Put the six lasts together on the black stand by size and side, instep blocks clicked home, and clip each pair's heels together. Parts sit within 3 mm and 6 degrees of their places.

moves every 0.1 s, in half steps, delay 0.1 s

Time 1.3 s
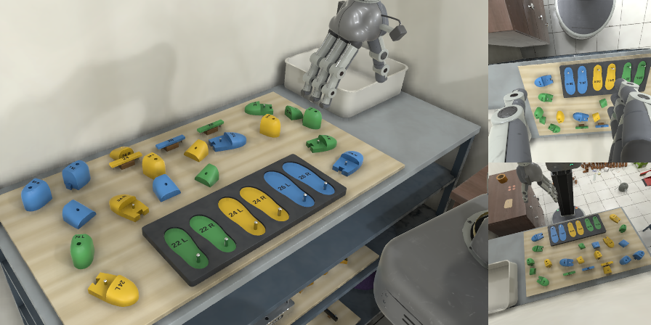C536 R557614475500600500415500447152t500408676i530590678m500590678r470590678e587498393

hold
B505500503
B517500511
B533501521
B545501528
B552501531
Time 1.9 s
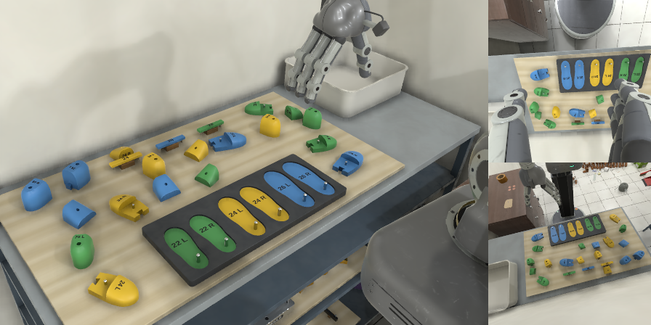C536 R546614481500600500418500443152t500408676i530590678m500590678r470590678e581498399

R498500500 B552501532
B546501530
B535501523
B520500512
R507498497
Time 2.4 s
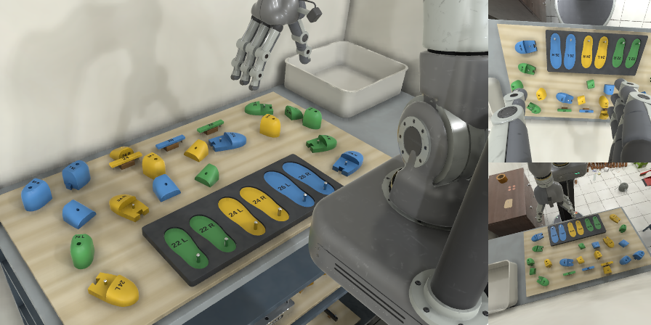C536 R518614495500600500424500435152t500408676i530590678m500590678r470590678e561498417

hold
hold
R498500502
hold
hold
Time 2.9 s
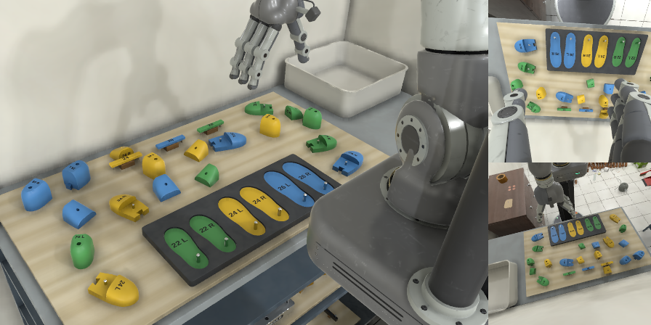C536 R518614495500600500424500435152t500408676i530590678m500590678r470590678e560498418

hold
hold
hold
R500504500
R500516500e500516500
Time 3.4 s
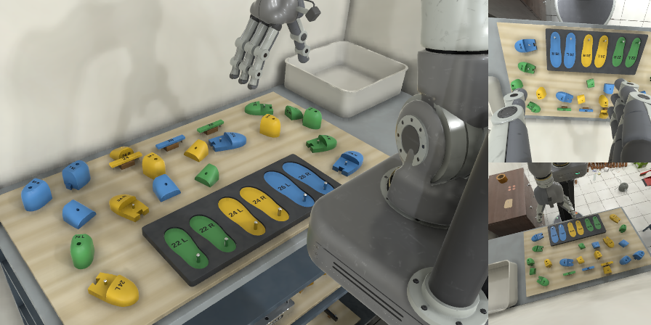C536 R519614495500600500424500435152t500408676i530590678m500590678r470590678e560498418

R500532500e500534498
R500544500e500544500
R500552500e499544504
R500550500e499542504
R500542500e500540500
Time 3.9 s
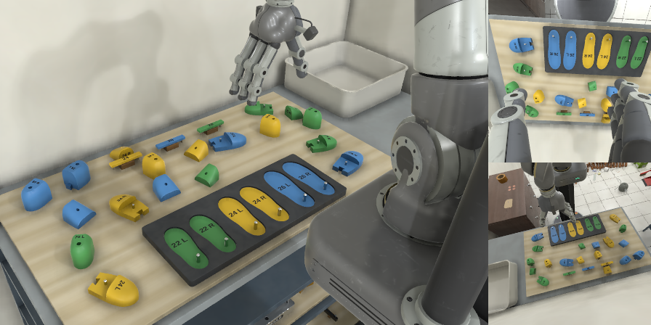C536 R519625495500600500424500435152t500408676i530590678m500590678r470590678e559506419

R500536500e500540498
R500536500e500540498
R500532500e501538496
R500518500e501528494
hold
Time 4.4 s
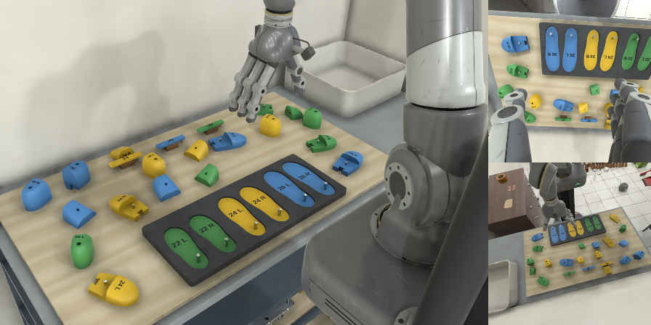C536 R518635495500600500424500435152t500408676i530590678m500590678r470590678e559517419

hold
hold
hold
hold
Ri500504499r500504499
Ri500514494r500514494
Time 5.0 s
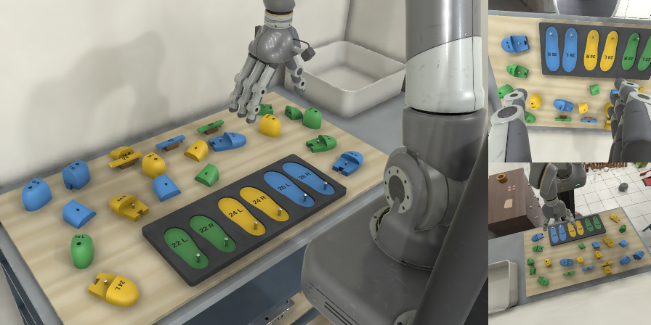C536 R518635495500600500424500435152t500408676i530590678m500590678r470590678e560519418

Ri500522488r500522488
Ri500521488r500522487
Ri500516489r500516489
Ri500513490r500513490
Ri500506495r500509492
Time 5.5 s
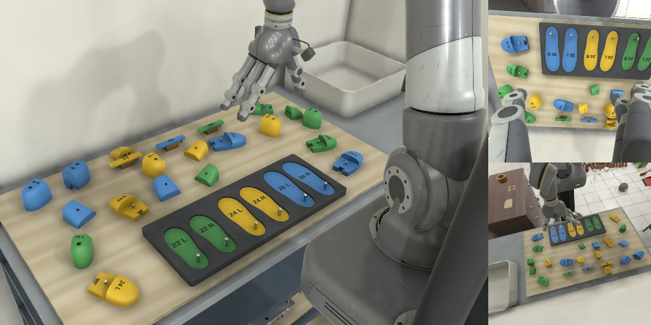C536 R518635495500600500424500435152t500407676i530616665m500590678r470616664e560519418

Rr500507494
Rt500502500i500507494m500499500
R501502504t500510500m500490500
R502508511t500512500m500488500
R503512517500498500500t500511499m500489499
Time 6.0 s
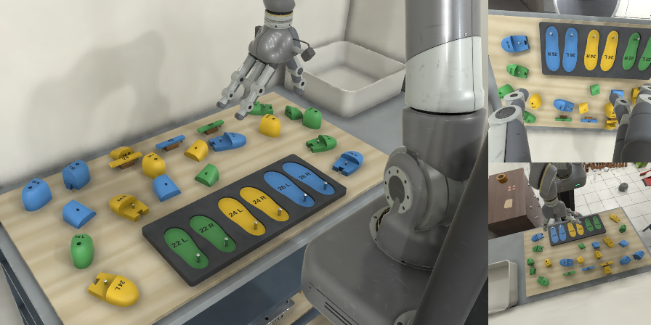C536 R519635496500600500424500435148t500413677i530624658m500584679r470625657e559519419

R502512521t500509499m500490499
R502512523500498502500t500507500m500489500
R502514523500496502500t500507500m500488500
R503518527t500507500m500488500
R502520531500498502500t500507500m500488500
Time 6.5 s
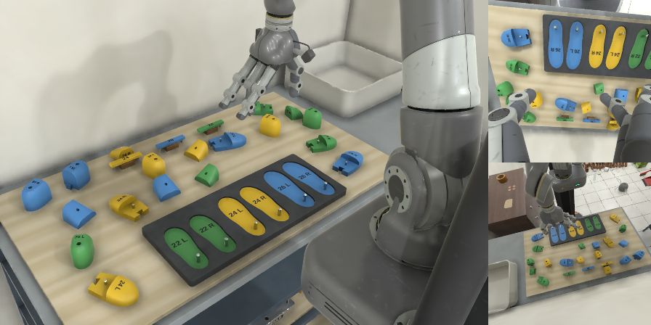C536 R519639502499600499425499433117t500426676i530625657m500567678r470625657e559521424

R504522533498496502500t500507500m500488500
R505524536t500508500m500488500
R505524538500496500500t500509500m500488500
R503524539500496502500t500509500m500488500
R503524539500496502500t500509499m500495500
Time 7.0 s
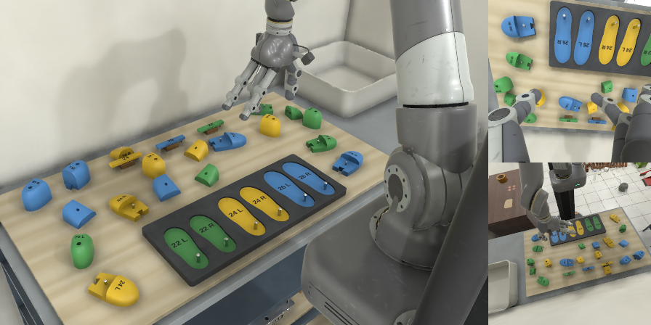C536 R520645511499600498428497431089t500436676i530625657m500549678r470625657e558526434

R505524540500496502500t500510500m500495500
R505524540500496502500t500510500m500498500
R505524538500496502500t500510500
R505524538t500501500m500498500
R503524539500496500500t500510499i500498502m500482497r500496503
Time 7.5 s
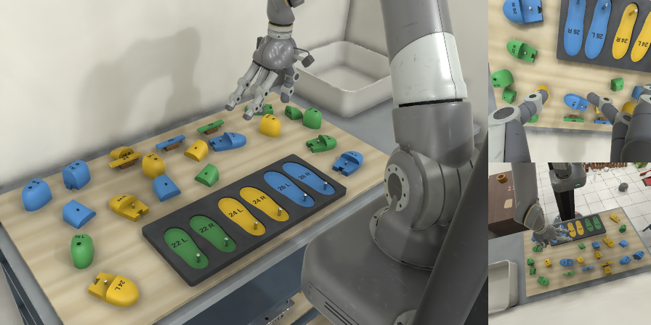C536 R521652522497600496430495429071t500449676i530625657m500543678r470625657e557534445

R503524539500494502500t500504500i500500499m500499500r500500499
R503526539t500505500m500503500r500501499
R505524540502496502500t500502500
R505524538i500505496
R505524538500496500500i500505496
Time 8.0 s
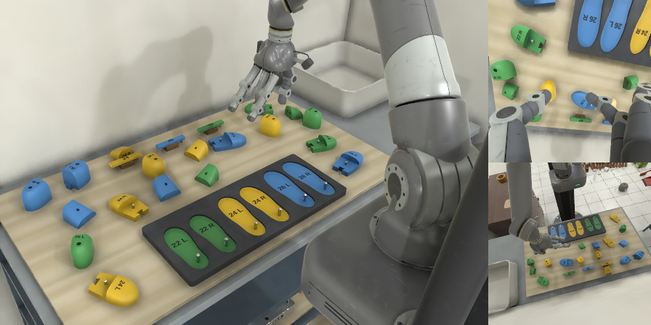C536 R522659533496600495433494426064t500454676i530620661m500541678r470625656e557543454

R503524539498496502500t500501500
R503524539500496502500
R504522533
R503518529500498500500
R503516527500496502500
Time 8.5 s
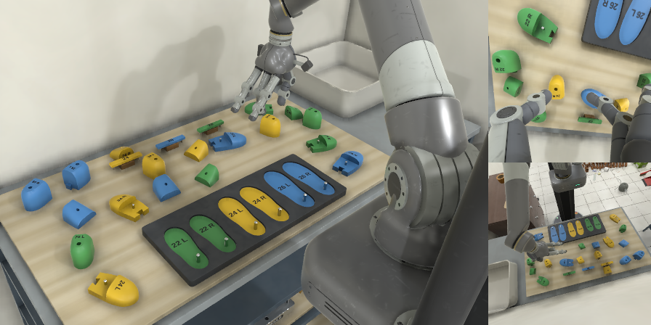C536 R523665543496600494436493424064t500455676i530625657m500542678r470625656e556553463

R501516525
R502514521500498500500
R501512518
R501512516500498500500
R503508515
